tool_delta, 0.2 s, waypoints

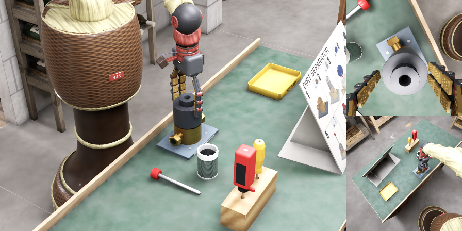R 14 967 1417, 0 100 -1, -48 0 88, 98. Camera 1102, -2 58 81, 100 3 0

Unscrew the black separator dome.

R500501500500500557500
